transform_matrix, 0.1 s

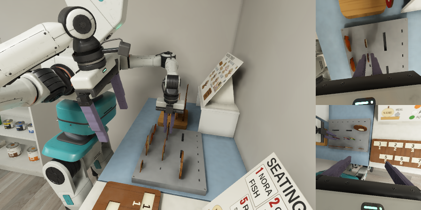R 314 -294 280, 17 25 -95, 3 -97 -25, 128. L 418 86 57, 0 10 -99, 100 7 0, 18. Base. Camera 528 -724 531, -19 90 -39, 97 24 7
right matrix: 0.985 0.026 0.169 0.314 -0.018 -0.967 0.254 -0.294 0.170 -0.253 -0.952 0.280; gripper: 0.128
left matrix: -0.067 0.998 -0.003 0.418 0.992 0.067 0.105 0.086 0.105 0.004 -0.994 0.057; gripper: 0.018
base: 0.000 0.000 0.000

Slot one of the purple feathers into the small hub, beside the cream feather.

right matrix: 0.985 0.026 0.169 0.314 -0.019 -0.967 0.255 -0.294 0.170 -0.254 -0.952 0.280
left matrix: -0.066 0.998 -0.004 0.418 0.993 0.066 0.101 0.085 0.101 0.003 -0.995 0.046
